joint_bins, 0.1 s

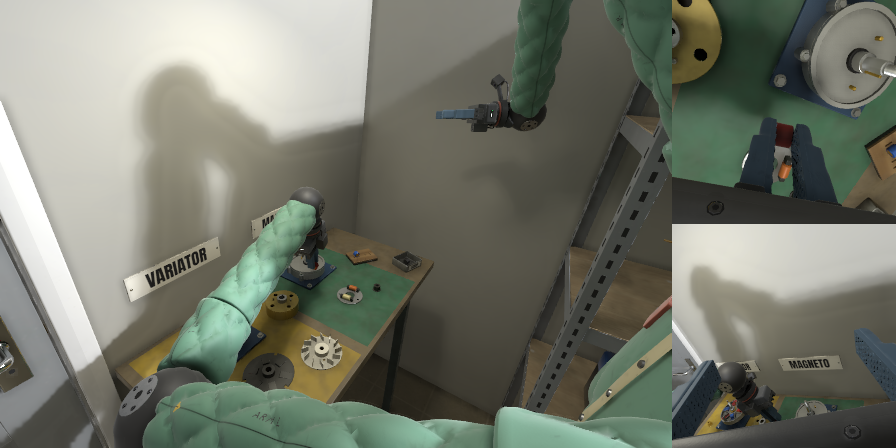R joints 146 -9 131 129 116 105 -133, 663 -414 517, 80 59 -7, 58 -80 -14, 110. L joints 62 20 -66 93 62 -88 -91, 815 -82 114, 14 -22 -97, 40 -88 26, 14. Torso joints 743. Base. Camera 232 433 624, 62 -64 -44, -70 -71 4

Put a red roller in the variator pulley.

128 128 128 128 128 128 128 255 129 138 125 136 125 129 113 1 128 128 128 128
